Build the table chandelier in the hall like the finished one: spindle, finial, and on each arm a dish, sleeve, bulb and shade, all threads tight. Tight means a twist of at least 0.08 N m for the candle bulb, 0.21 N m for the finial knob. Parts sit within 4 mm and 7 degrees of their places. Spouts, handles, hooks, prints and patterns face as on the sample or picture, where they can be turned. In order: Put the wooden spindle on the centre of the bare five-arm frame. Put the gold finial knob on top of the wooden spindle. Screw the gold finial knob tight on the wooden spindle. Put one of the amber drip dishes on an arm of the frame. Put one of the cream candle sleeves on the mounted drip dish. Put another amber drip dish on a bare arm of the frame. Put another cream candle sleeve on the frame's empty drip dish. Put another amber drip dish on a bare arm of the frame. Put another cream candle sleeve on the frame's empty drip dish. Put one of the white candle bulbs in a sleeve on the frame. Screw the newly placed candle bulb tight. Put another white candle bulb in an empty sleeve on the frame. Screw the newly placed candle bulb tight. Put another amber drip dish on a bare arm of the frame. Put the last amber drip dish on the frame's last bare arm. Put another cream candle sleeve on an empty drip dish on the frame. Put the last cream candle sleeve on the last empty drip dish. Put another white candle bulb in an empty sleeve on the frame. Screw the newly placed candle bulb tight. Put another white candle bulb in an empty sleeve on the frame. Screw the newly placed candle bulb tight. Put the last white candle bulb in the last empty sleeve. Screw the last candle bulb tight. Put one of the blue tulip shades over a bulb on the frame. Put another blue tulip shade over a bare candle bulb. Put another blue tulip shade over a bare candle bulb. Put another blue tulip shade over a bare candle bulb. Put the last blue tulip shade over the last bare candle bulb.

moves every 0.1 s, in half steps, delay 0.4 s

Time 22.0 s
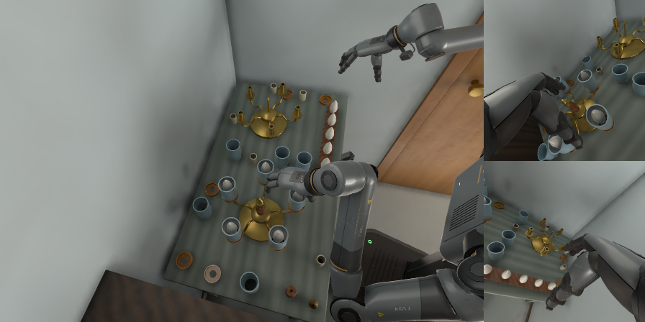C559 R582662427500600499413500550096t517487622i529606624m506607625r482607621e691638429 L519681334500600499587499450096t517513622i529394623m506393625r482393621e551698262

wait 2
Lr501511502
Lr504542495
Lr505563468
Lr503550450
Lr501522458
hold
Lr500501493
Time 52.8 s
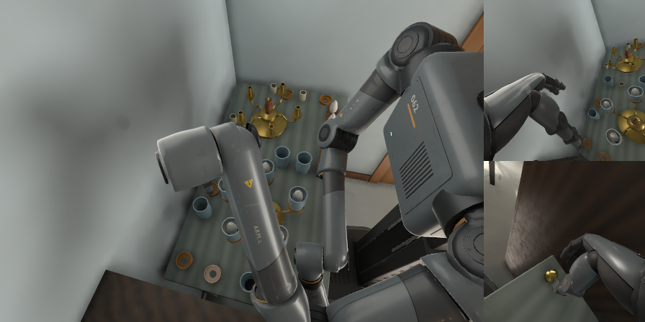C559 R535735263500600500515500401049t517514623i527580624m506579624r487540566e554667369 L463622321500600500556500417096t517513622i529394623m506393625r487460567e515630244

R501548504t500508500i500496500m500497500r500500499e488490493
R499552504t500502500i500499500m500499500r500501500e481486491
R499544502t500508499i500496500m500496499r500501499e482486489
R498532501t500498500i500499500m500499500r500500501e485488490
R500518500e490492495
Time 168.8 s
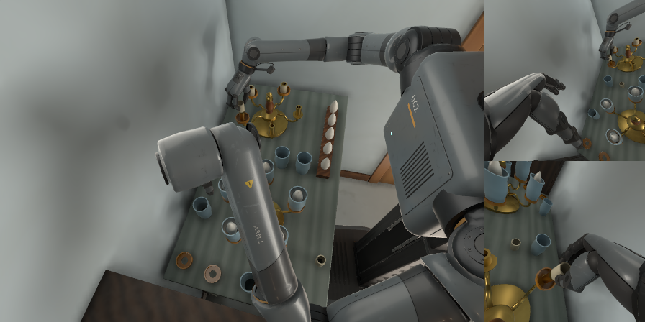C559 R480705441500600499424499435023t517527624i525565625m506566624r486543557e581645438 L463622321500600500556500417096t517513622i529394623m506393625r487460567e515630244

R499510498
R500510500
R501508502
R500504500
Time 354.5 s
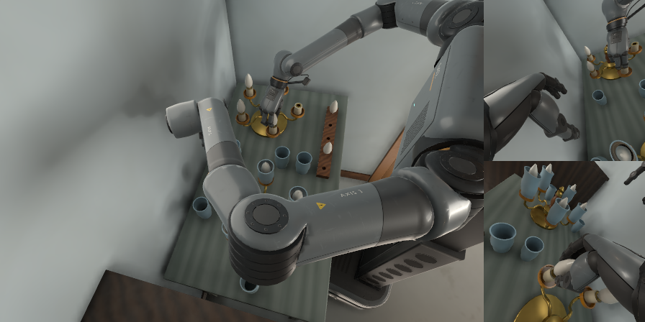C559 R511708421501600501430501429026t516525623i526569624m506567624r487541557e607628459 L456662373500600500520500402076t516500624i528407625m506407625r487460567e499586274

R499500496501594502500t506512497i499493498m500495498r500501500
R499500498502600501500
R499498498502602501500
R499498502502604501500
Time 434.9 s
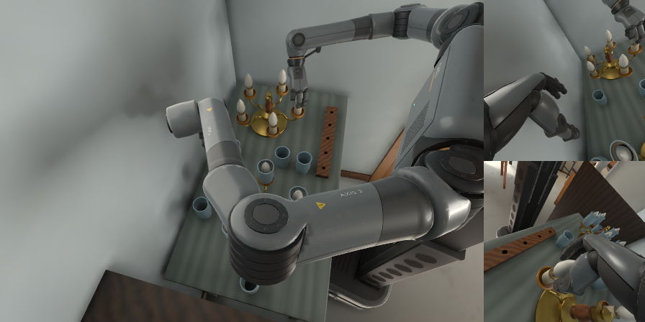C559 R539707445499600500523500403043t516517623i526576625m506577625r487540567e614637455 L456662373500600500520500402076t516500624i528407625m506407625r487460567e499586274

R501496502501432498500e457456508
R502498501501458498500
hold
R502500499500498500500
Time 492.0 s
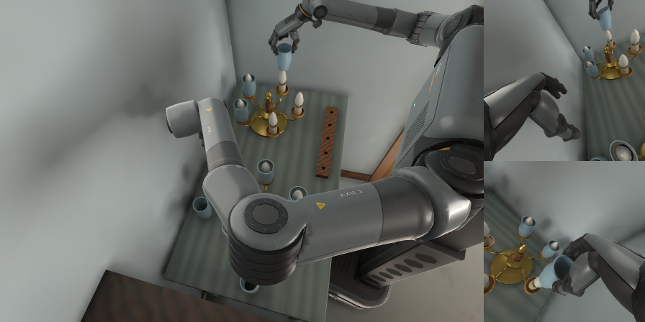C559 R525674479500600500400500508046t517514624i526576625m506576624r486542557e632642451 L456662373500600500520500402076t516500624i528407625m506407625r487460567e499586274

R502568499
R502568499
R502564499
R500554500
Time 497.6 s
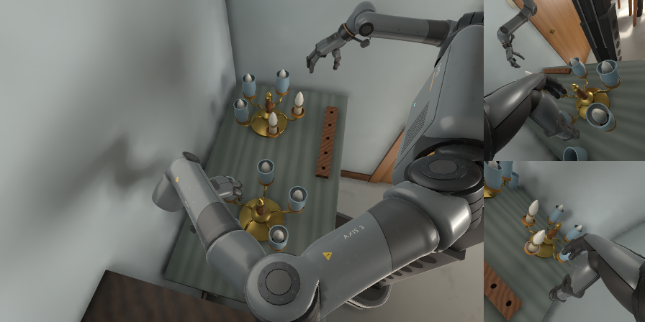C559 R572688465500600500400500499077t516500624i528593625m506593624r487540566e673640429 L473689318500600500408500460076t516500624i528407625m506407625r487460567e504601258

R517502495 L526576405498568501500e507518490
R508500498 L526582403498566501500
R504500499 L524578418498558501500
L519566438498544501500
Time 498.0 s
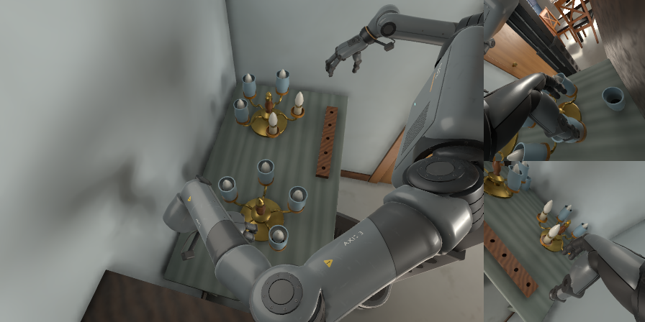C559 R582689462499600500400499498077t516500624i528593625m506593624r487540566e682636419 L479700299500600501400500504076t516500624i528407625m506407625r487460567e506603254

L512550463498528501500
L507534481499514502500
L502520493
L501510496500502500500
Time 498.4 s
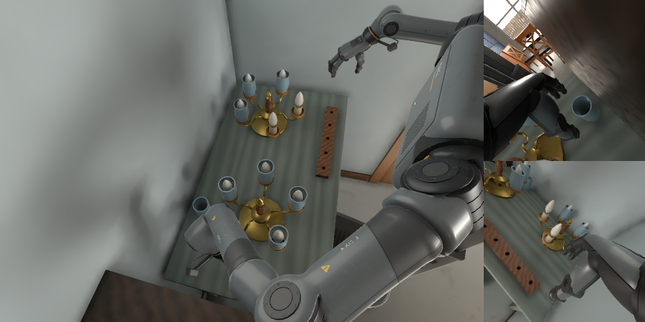C559 R583689462500600500400500498077t516500624i528593625m506593624r487540566e682636418 L484717281501600500411500545076t516500624i528407625m506407625r487460567e508608252

L499506498
hold
hold
hold
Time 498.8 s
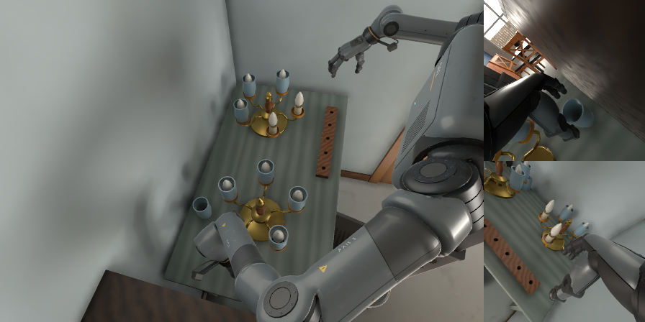C559 R583689462500600500400500498077t516500624i528593625m506593624r487540566e682636418 L485722279500600500414500551076t516500624i528407625m506407625r487460567e508611252

L501518498
L501536496
L501538496
L499530498
L500520500
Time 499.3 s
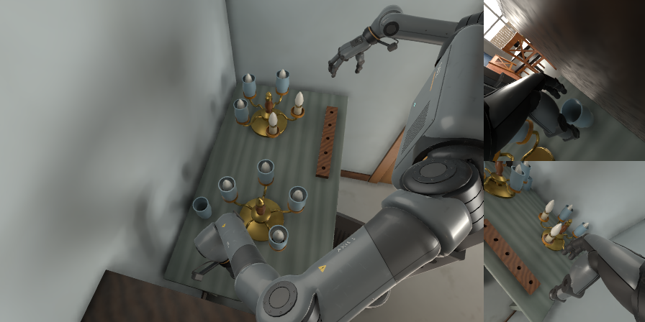C559 R583689462500600500400500498077t516500624i528593625m506593624r487540566e682636418 L485723279500600500414500551076t516500624i528407625m506407625r487460567e508612253

L502512501
hold
L500500500
hold
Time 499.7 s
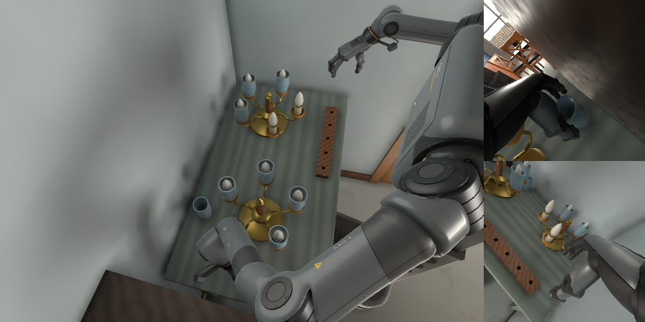C559 R583689462500600500400500498077t516500624i528593625m506593624r487540566e682636418 L485730278500600500414500551076t516500624i528407625m506407625r487460567e508617255

hold
Lt500494500i500505500m500505500
Lt500489500i499510500m500511500
Lt500488500i499511500m500512500
Lt500489500i499511500m500512500
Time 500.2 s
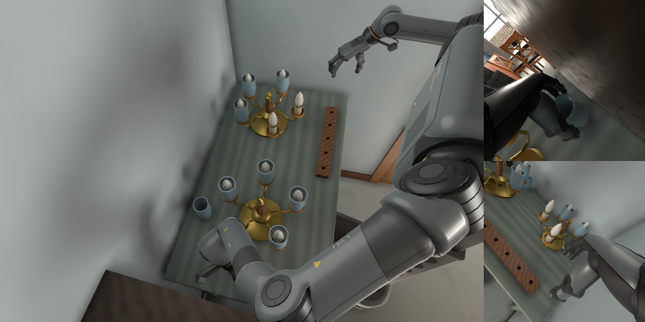C559 R583689462500600500400500498077t516500624i528593625m506593624r487540566e682636418 L485731278500600500414500551076t516500624i528407625m506407625r487460567e508617255

Lt500489500i499511500m500511500
Lt500491500i500505500m500506500
Lt501499500i500501500m500501499
Lt501493499i500503499m500503498r500500498
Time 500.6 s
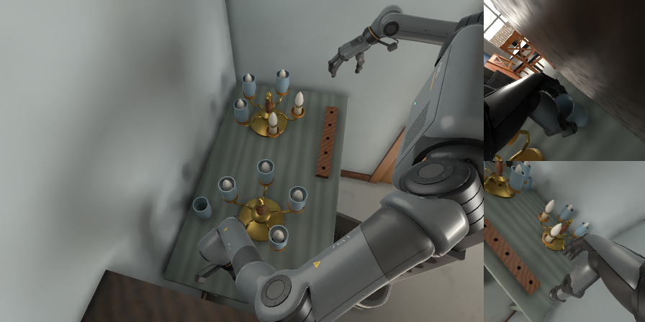C559 R583689462500600500400500498077t516500624i528593625m506593624r487540566e682636418 L485731278500600500414500551048t516486624i526421625m506421625r487460567e508617255

Lt501487498i500506499m500507498r500500497
Lt501485498i500507499r500500497
L500486500t501484498i499509499m500510498r500500497
L501460504r500500497e499470490
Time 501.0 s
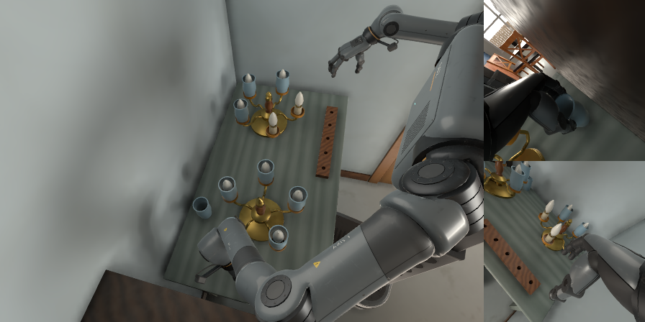C559 R583689462500600500400500498077t516500624i528593625m506593624r487540566e682636418 L485731278500600500414500551047t517486624i526422625m506423625r487460566e508617255

L504428515500496500500i499509499r500500497e503450480
L511398530500492500500t501483497r500500497e511440472
L516384541500490500500e513438473
L518380547500488500500r500499497e511440482
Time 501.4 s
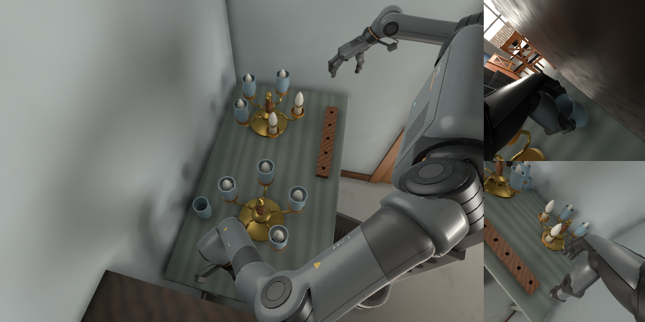C559 R583689462500600500400500498077t516500624i528593625m506593624r487540566e682636418 L485725279500600500414500551044t516485624i526424625m506424625r487460561e508614254

L516380549499488498500
L515380552499488498500
L519386559499486498500t501484498r500499499
L524394568499482498500
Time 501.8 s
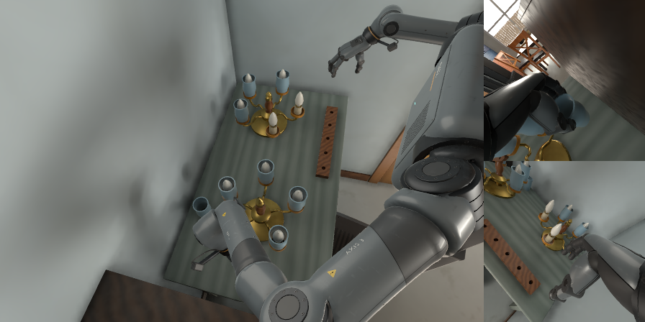C559 R583689462500600500400500498077t516500624i528593625m506593624r487540566e682635418 L488704287499600500410499544044t516485624i526424625m506424625r487459559e510601249

L529414585499478498500
L535446605499476498500e475492534
L537472619499472498500
L538488624501470498500
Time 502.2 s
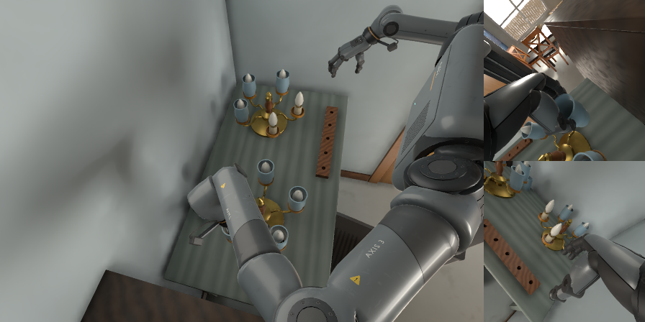C559 R583689462500600500400500498077t516500624i528593625m506593624r487540566e682635418 L492678300499600500406499534044t516485624i526424625m506424625r487458557e513591247

L539496626502470499500
L541498626502470499500e462518569
L543496625502468499500e465514575
L543496627502468499500e471516573
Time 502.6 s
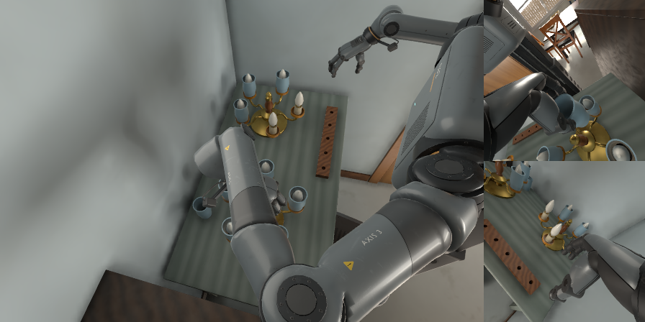C559 R583689462500600500400500498077t516500624i528593625m506593624r487540566e682636418 L500671324500600499401500515044t516485624i526424625m506424625r487458557e506592256

L541498628502470499500e475520578
L541498628502470499500e479516585
R500502500e499506498 L541498628502468499500e485514586
Re498498501 L541498628504468499500e492512586
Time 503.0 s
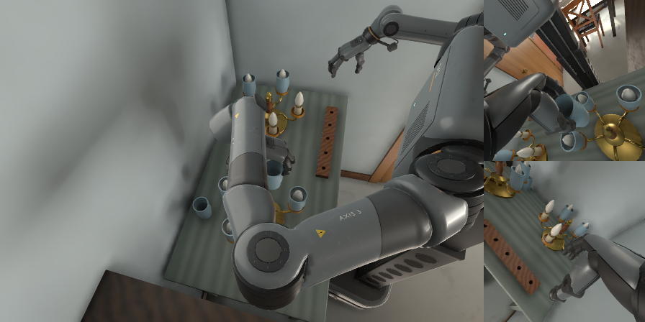C559 R583689462500600500400500498077t516500624i528593625m506593624r487540566e682636418 L508670351500600499400500492044t516485624i526424625m506424625r487458557e498596272

L541496626504470501500e495508589
L541498626502470501500e502506593
L541498628502468501500e509506595
L541498628502468499500e517504595
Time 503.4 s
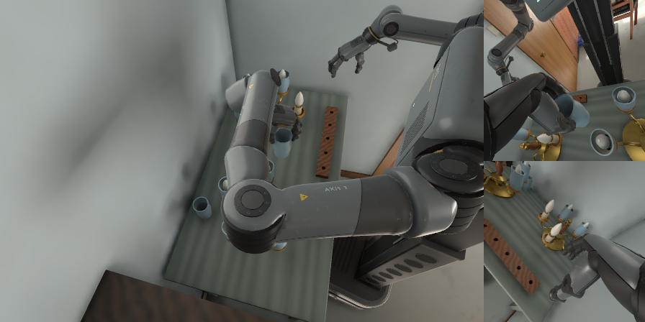C559 R583689462500600500400500498077t516500624i528593625m506593624r487540566e682636418 L517669379500600499405500469044t516485624i526424625m506424625r487458557e495599291

L541498628502470499500e527498600
L541498628502470501500
L541500626502470501500
L540498624504470501500e552504593
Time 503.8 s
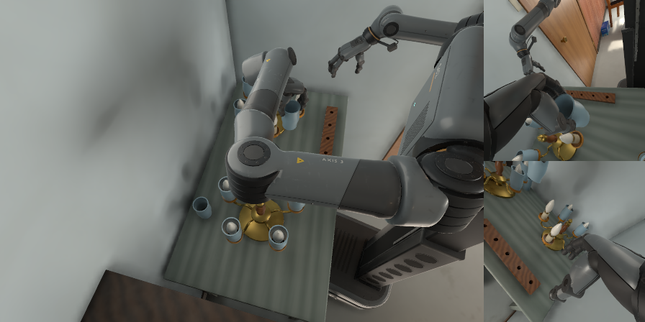C559 R583689462500600500400500498077t516500624i528593625m506593624r487540566e682636418 L527669410501600498416500446044t516485624i526424625m506424625r487458557e497600312

L535506606504474501500e553500581
L525520578502480501500
L513528546502488501500
L504526522
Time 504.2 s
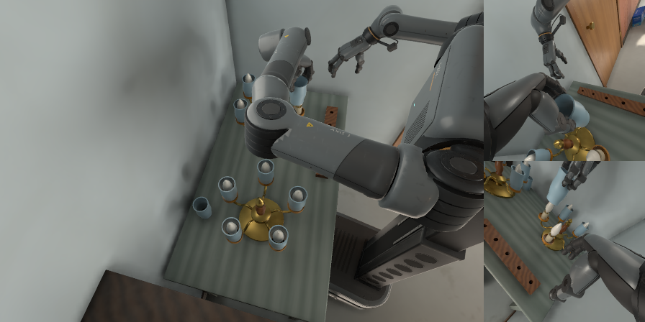C559 R583689462500600500400500498077t516500624i528593625m506593624r487540566e682636418 L535669437500600499429499429044t516485624i526424625m506424625r487458557e506600334

L500520506502498499500
L498512501
L500506500
Lt502483497m500508498r500499500
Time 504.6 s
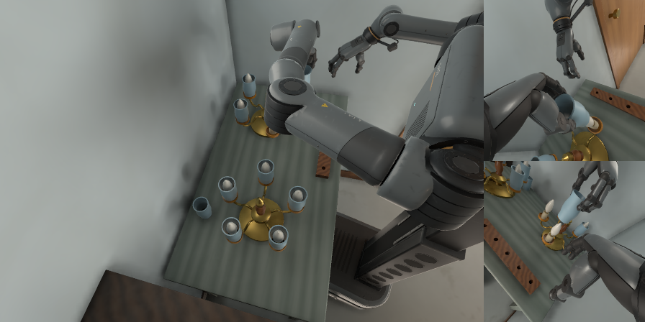C559 R583689462500600500400500498077t516500624i528593625m506593624r487540566e682636418 L538673446500600499435499424044t516485624i526424625m506424625r487458557e514603344

hold
L500500500
hold
L499510498501500502500
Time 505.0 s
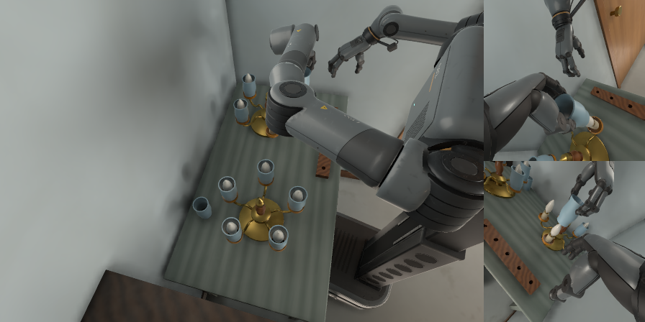C559 R583689462500600500400500498077t516500624i528593625m506593624r487540566e682636418 L538675446500600499435500424044t516485624i526424625m506424625r486458557e514604344

L500530500
L501548502499500502500
L501558502
L500564500e517532508
L499566498e517534510
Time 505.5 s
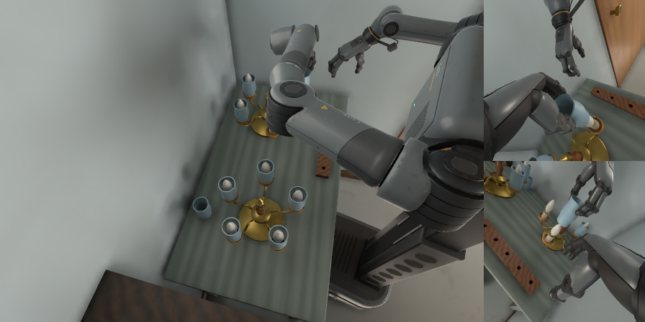C559 R583689462500600500400500498077t516500624i528593625m506593624r487540566e682636418 L538678446499600500435499424044t516485623i526424625m506424625r486457557e515606344

L500562500e521536506
L500554500e521534506
L500538500
L500526500
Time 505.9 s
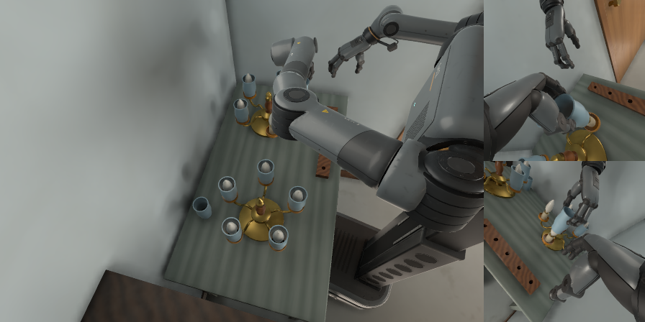C559 R583689462500600500400500498077t516500624i528593625m506593624r487540566e682636418 L538690446499600499435498424044t516485623i526424625m506424625r486457557e518613347

L500514500
L498506499
L500502500
hold
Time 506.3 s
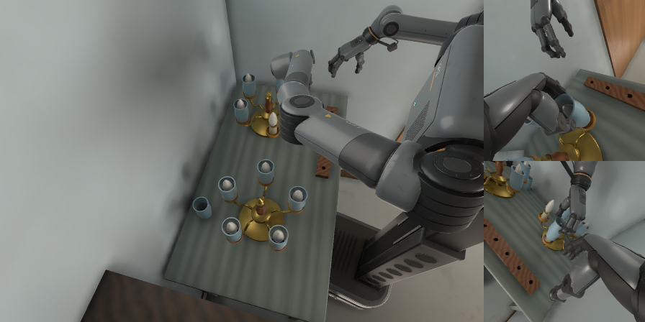C559 R583689462500600500400500498077t516500624i528593625m506593624r487540566e682636418 L538701446499600499435498424044t516485623i526424625m506424625r486457557e522619348

L502500499
hold
hold
L499500498501500498500
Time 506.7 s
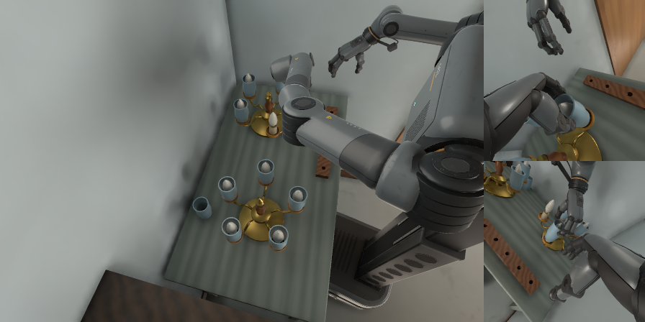C559 R583689462500600500400500498077t516500624i528593625m506593624r487540566e682636418 L538703446499600499435498424044t516485623i526424625m506424625r486457557e523620348

L501504498
L501508498
L499510498
L500512500
L500512500
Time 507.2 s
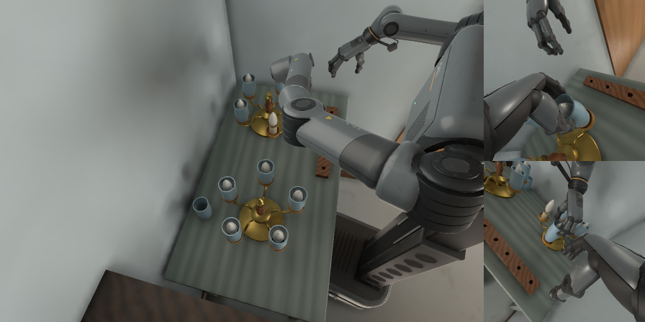C559 R583689462500600500400500498077t516500624i528593625m506593624r487540566e682636418 L538704446500600500435500424044t516485623i526424625m506424625r486457557e523621348

L502512499
L500508500
hold
L500500500
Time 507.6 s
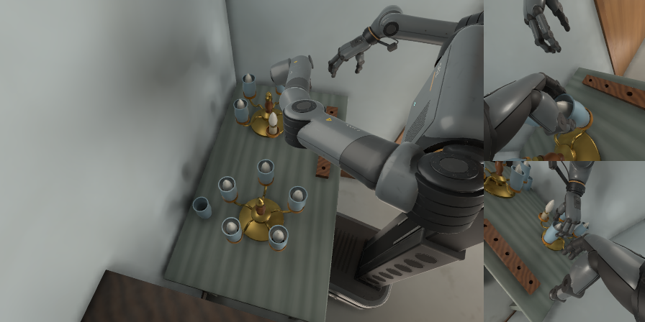C559 R583689462500600500400500498077t516500624i528593625m506593624r487540566e682636418 L538706446500600499435499424044t516485623i526424625m506424625r486457557e524623348

hold
hold
Lt501492499i500504499m500504499
Lt500500501i500501500m500501500
Lt500501500i500499500m500499500
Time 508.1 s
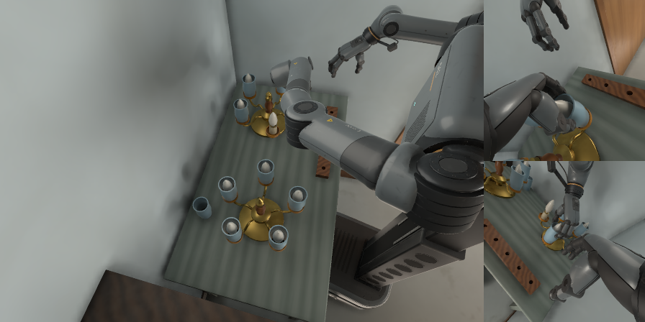C559 R583689462500600500400500498077t516500624i528593625m506593624r487540566e682636418 L538707446500600500435499424045t516485623i526424625m506424625r486457557e525624348

Lt500501500i500498500m500498500
Lt500501500i500497500m500497500
Lt500502500i500497500m500497500
Lt500507500i501492500m500492500r500501504
L499500498t501512500i501488500m500487500r500501505
Li501489500m500489500r500501505
Lr500501505
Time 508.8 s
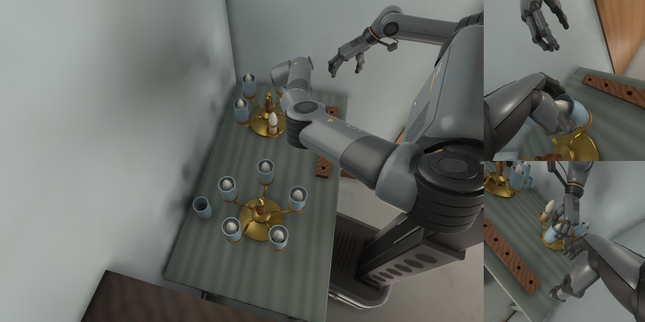C559 R583689462500600500400500498077t516500624i528593625m506593624r487540566e682636418 L538707446500600500435499424050t516488624i526421625m506421625r486457557e525624348

Lr500501504
Lr500501504
L500486500
L500460500
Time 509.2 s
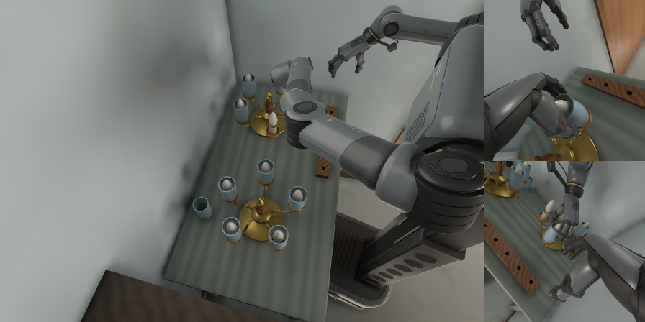C559 R583689462500600500400500498077t516500624i528593625m506593624r487540566e682636418 L538707446500600500435499424075t517499624i528408625m506408625r487459563e525624348

L494434495500498500500e462452484
L487418485500496500500e450438477
L467424464499492498500e440438457
L443450440499488498500e433450436
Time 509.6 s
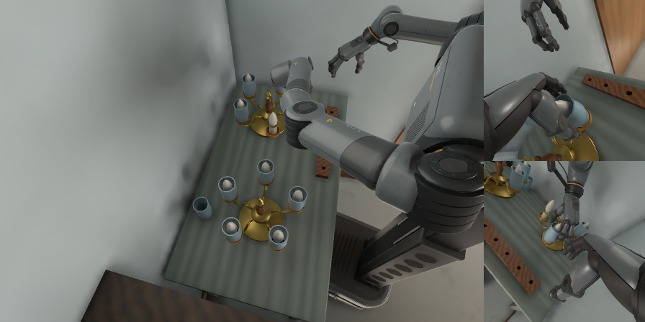C559 R583689462500600500400500498077t516500624i528593625m506593624r487540566e682636418 L538705446500600500435499424076t517500624i528407625m506407625r487460567e522621347

L423476420500484500500e434456417
L414492411500480500500e440464407
L409498408499478498500e450468406
Re500504500 L410500405499478498500e461474407
